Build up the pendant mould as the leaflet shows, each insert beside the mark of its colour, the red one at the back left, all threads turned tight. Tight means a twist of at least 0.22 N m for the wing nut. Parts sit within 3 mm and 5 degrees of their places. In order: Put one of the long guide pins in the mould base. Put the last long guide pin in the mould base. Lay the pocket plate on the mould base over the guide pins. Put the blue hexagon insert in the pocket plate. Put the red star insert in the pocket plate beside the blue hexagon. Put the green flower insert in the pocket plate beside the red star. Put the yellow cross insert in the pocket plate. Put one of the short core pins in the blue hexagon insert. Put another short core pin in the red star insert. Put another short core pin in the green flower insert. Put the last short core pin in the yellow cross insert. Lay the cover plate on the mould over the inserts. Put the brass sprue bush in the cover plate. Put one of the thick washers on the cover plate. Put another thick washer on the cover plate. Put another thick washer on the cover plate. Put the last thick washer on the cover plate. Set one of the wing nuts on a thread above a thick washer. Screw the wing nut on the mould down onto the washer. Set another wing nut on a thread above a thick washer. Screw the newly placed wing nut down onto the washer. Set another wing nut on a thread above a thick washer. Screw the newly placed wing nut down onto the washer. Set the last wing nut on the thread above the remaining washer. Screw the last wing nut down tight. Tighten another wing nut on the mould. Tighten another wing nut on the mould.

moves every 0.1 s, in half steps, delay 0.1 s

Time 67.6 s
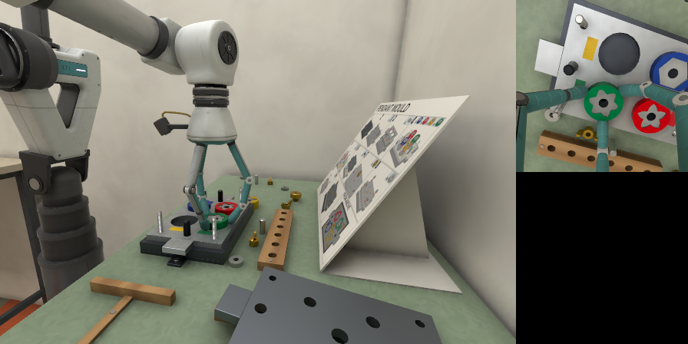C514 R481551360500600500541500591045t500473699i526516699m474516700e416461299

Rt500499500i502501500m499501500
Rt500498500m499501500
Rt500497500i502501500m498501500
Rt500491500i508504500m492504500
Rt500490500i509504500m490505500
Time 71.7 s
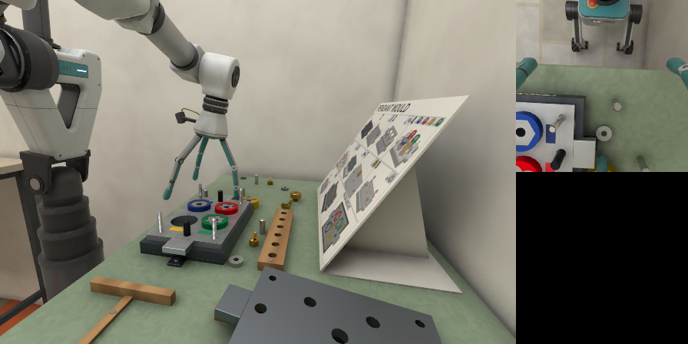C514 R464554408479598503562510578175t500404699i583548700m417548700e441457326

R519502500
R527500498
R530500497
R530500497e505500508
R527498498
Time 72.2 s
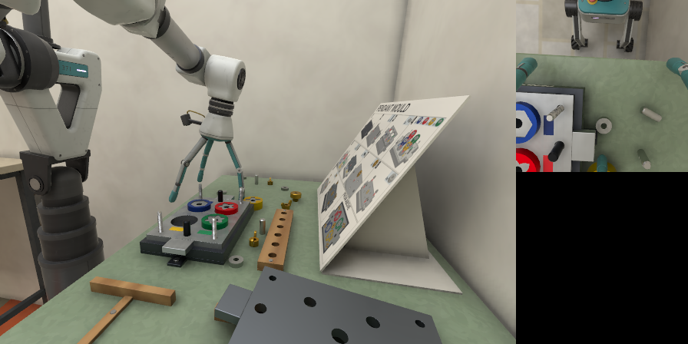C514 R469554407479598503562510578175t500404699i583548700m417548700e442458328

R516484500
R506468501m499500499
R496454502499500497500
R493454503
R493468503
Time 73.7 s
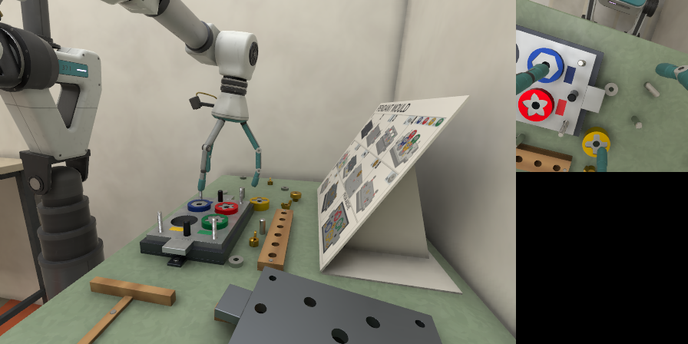C514 R483543400488599502532502595141t500423700i567538699m434538699e439455325

R590500499503424480500t500511500i489494500m511494500
R589504515500428481500t500512500i489494500m511494500
R575520520500440484500t500512500i489494500m511494500
R555536517498456487500t500512500i489494500m511494500
R531532510t500512500i489494500m510493500
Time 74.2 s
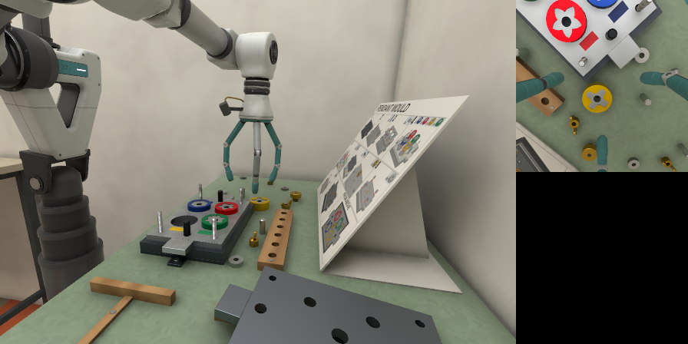C514 R501546401499600500484500599100t500443700i549529699m452528699e444460331

Rt500512500i489494500m510493500
R502506504499496497500t500512500i490494500m510494500
Rt500504500i494497500m506497500
Rt500519496i476486495m524487495
Rt500503500i497498500m502499500
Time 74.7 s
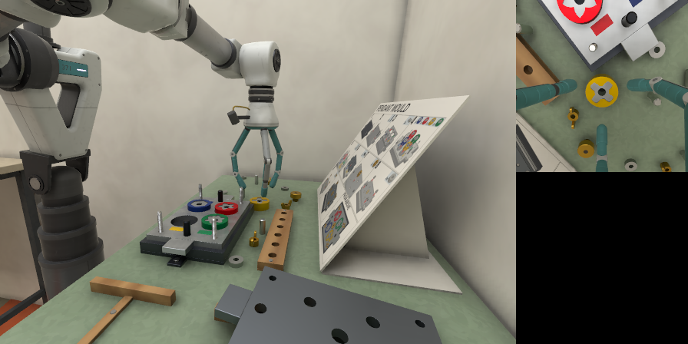C514 R503548402501600500479500598059t500462699i531518698m470517698e445462332

Rt500514498i485491497m514492497
R497510501t500493501i510506502m490506502
R497526501t500494501
R497542501e504520500
R499550502e507522504
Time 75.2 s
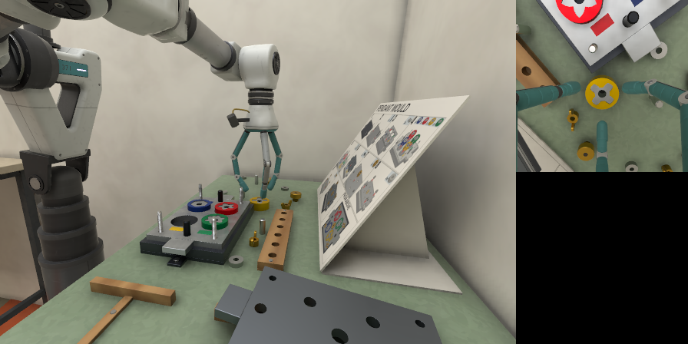C514 R503552402501600500479500598064t500461699i533520699m467519699e445463331

R499544502
R499526502
hold
R498504503
hold
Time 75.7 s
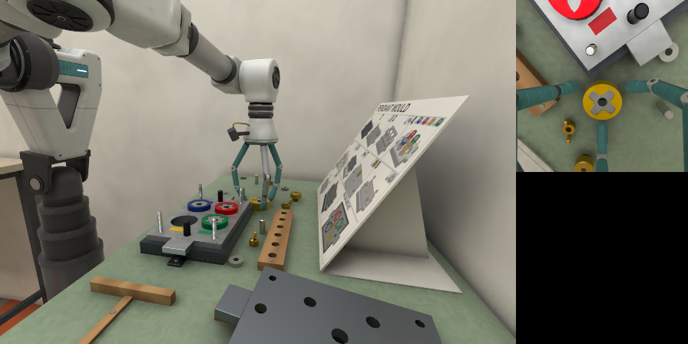C514 R503557402501600500479500598065t500461699i534520699m466520699e446465332

hold
Rt500503500i498499500m502499500
Rt500505500i496498500m504498500
Rt500505500i496498500m504498500
Rt500505500i496497500m504498500
Rt500505500i496497500m504497500
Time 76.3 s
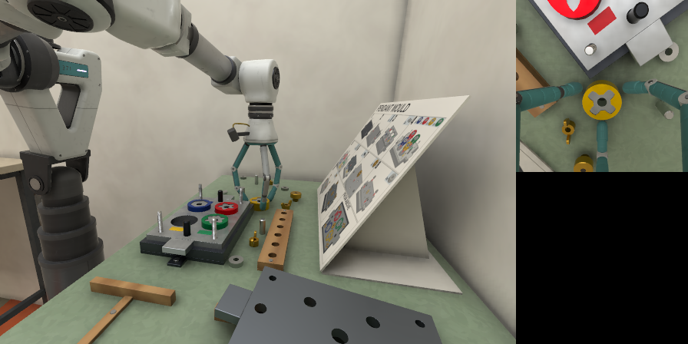C514 R503557402501600500479500598057t500466700i530518699m470518699e446466332

Rt500505500i496497500m504497500
Rt500505500i496498500m504498500
Rt500505500i496498500m504498500
Rt500501500i499499500m501499500
Rt500507498i491494498m509494498
Rt500514496i483490495m517490495
Rt500517495i478488493m521487493
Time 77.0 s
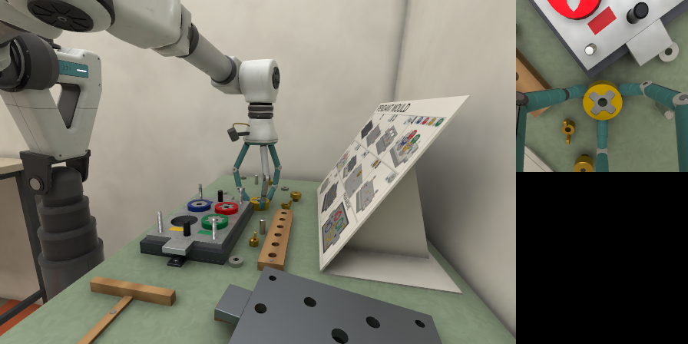C514 R503557402501600500479500598045t500472699i526515699m475515699e446466332

R499496502
R499474502m521487493
R497444501500502500500
R490406494i479487493
R478382482500504500500e472438476
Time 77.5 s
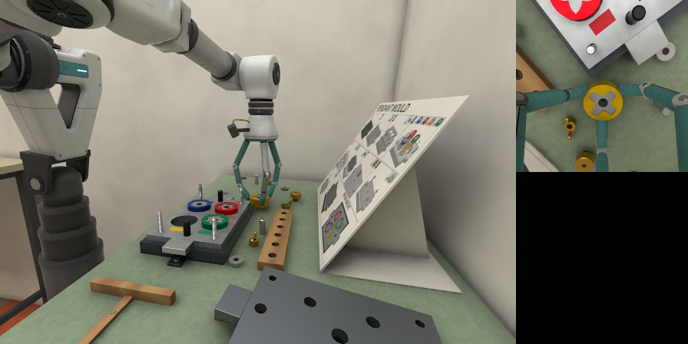C514 R503552402501600500480500598044t500474699i525515699m475515699e445462331

R453386457500508500500e455438451
R427408432499514502500e435448425
R405446409501518503500e419468403
R396474399501520503500
R389494394500520500500
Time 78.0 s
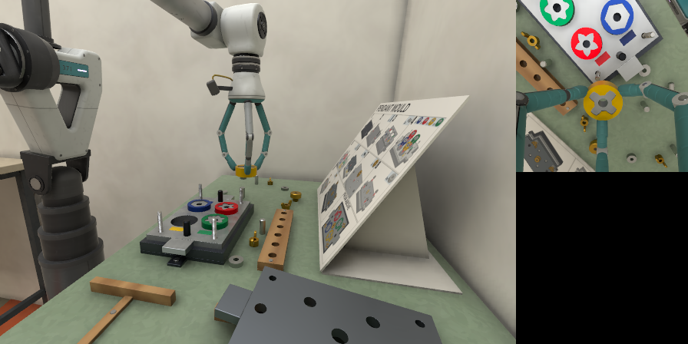C514 R490532389501600500488500599043t500474699i525515699m475515699e430452315

R390502395499520502500
R396520399499518502500e389518406
R407538410499518502500t500515496i479488493m522488493
R434558439
R462564470
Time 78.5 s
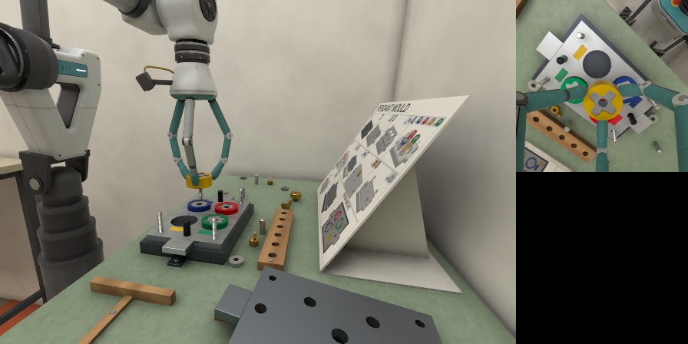C514 R469535367501600500502500600043t500474699i525515699m475515699e409456295

R486550492499502502500
hold
hold
hold
hold
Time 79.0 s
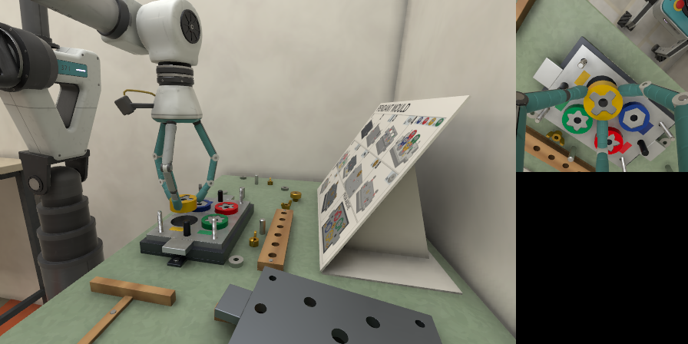C514 R466543364500600500504500600043t500474699i525515699m475515699e408459294

R500514500
R500526500
R498536499
R500534500
R499530502
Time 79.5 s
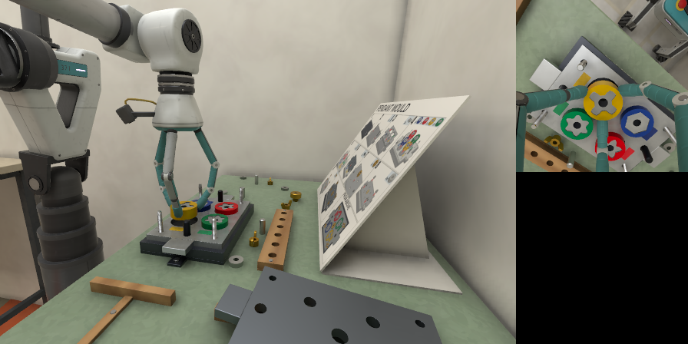C514 R466548364500600500504500600043t500474699i525515699m475515699e408462294

R499524502
R498516503
hold
hold
R499500502
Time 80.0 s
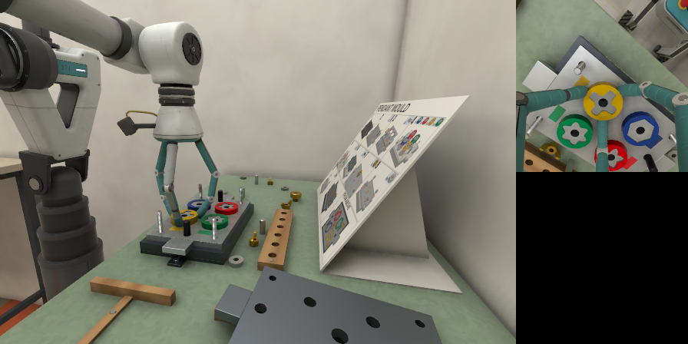C514 R466551364500600500504500600043t500474699i525515699m475515699e409464294

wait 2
Rt500507498i489494497m511494497
Rt500501500i500500501m500500501
Rt500499500i501500500m499500500
Rt500499500i501501500m499501500
Rt500498500i501501499m499501499
Rt500497500i502501500m498501500
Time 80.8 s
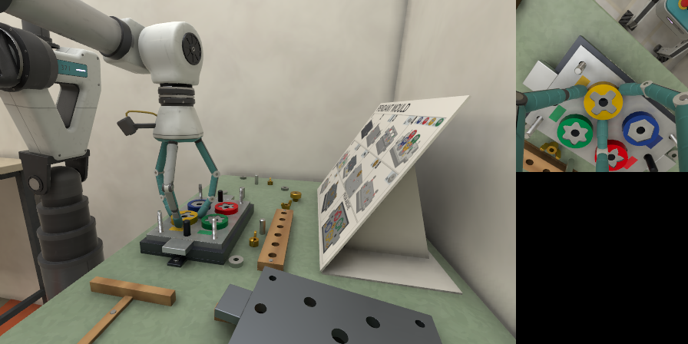C514 R466551364500600500504500600048t500472699i527516700m473516700e409464294

Rt500491500i507504500m493503500
Rt500491500i506503500
hold
hold
R498494503
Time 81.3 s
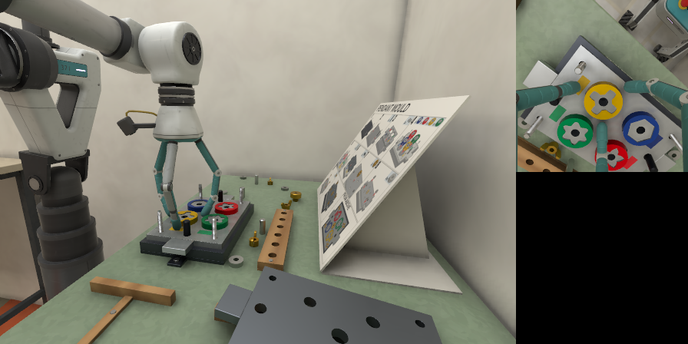C514 R466551364500600500504500600065t500461699i534520699m466519700e409464294

R498482503
R499470502e493480500
R499466502
R499472502
R498484503
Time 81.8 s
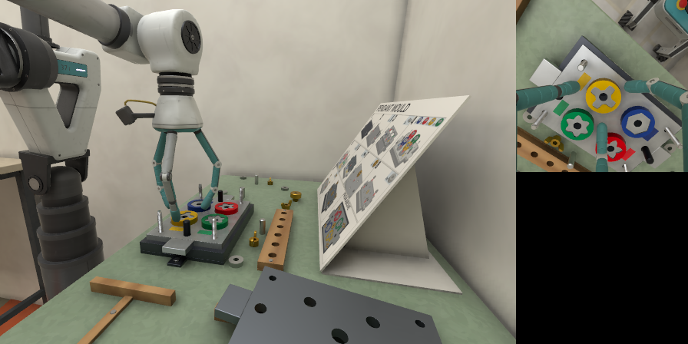C514 R466546364500600500504500600065t500461699i534520699m466519700e408460294

hold
hold
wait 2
R499478506t500502500i498498500m503499500
R498456518t500508500i493496500m507496500
R500448554500498500500t500511500i490494500m511494500
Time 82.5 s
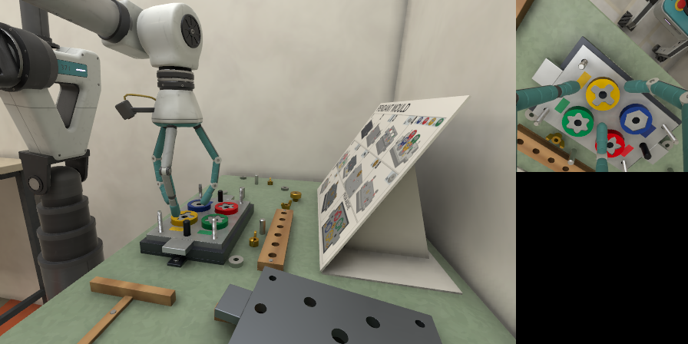C514 R466543364500600500504500600062t500463699i533519699m468519700e408458294

R500458592500496500500t500511500i490494500m511494500
R501478625500494500500t500501500i498499499m502499499e579470562
R500490638500494500500t500511497i485492495m515491495e590470579
R500498645500494500500t500502500i498499500m502498500e592476587
R499502643500494500500t500502502i499499502m501499502e589484592
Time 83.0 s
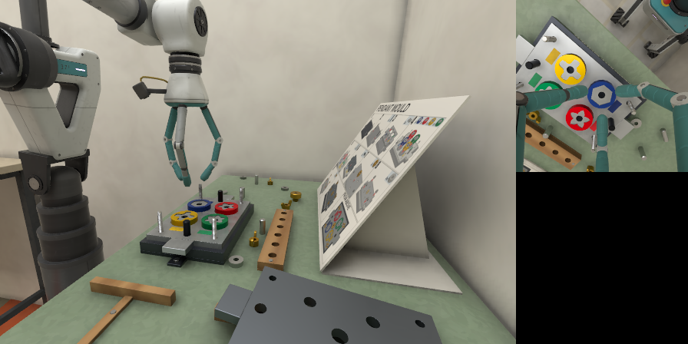C514 R466536385501600500501500600026t500479697i516509697m485509697e424452309

R500516638500494500500t500504500i495497500m505497500e584494593
R499528624t500523492i471483488m529483488e573502587
R497544589t500500501i502501500m498501500
R498552550503498499500t500491503i512507504
R499542521i513509505
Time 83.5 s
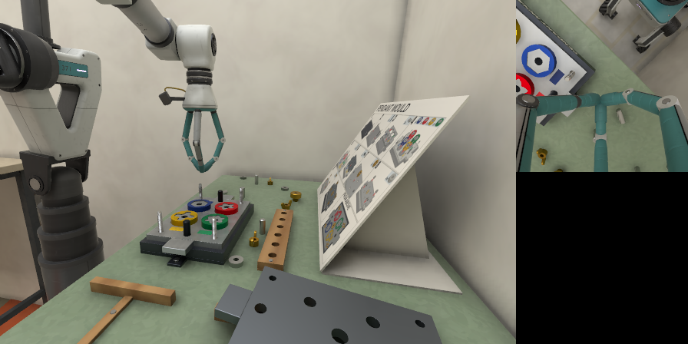C514 R467541411500600499498501600012t500485698i510505696m491505697e439452326

hold
hold
R497502501500500500500
hold
hold
R501486505500504500500t500504500i497498500m503499500
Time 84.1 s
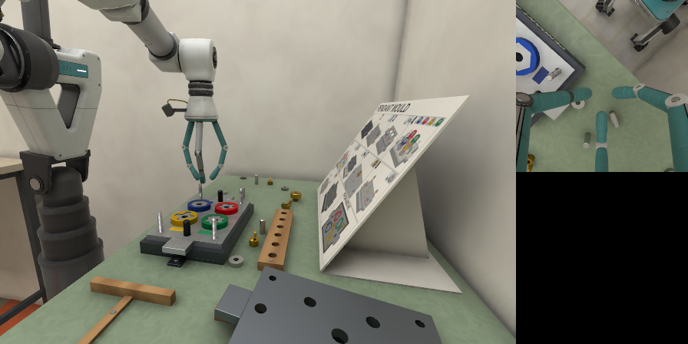C514 R466545412500600500497500600029t500479699i518511699m482510699e440454326

R505472510500512500500t500504499i494497498m505498499
R514472520500530500500t500501500i498499500m501500500
R523486531500550500500t500502500i497498500m502499500e512480531
R530498539500564500500t500508498i491495497m509495497e518484539
R534504544500570500500t500501500i499499500m501499500
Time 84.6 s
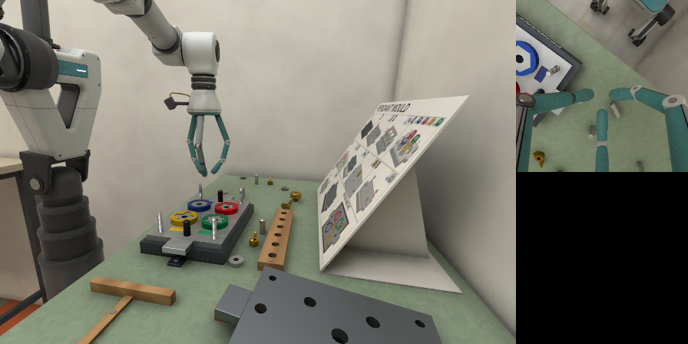C514 R469541415500600500517500599020t500483699i514508699m486508699e442450331

R531524542498568499500i504502501m497501501
R529544537498562499500m495503502
R519558526500542500500t500499501
R509556515501524498500
R501540505
